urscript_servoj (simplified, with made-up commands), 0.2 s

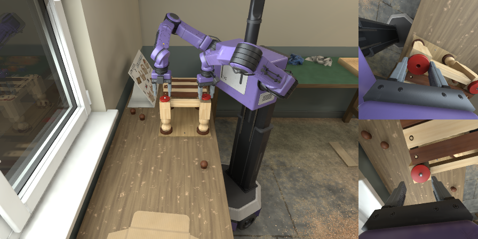R joints 131 46 56 114 87 92 154, 447 -173 280, 0 0 -100, -83 56 0, 66. L joints 126 4 79 121 -38 -79 24, 242 -65 258, 0 1 -100, 96 -27 0, 53. Torso joints 826. Base. Camera 893 802 897, -39 -70 -60, -87 49 0
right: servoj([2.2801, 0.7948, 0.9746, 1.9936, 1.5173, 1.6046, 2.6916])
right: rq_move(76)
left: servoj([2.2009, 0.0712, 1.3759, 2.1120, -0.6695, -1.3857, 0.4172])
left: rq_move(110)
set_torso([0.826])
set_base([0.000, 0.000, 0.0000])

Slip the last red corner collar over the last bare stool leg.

left: servoj([2.1893, 0.0604, 1.3573, 2.1155, -0.6993, -1.3630, 0.4186])
left: rq_move(147)
set_base([0.000, 0.000, 0.0006])
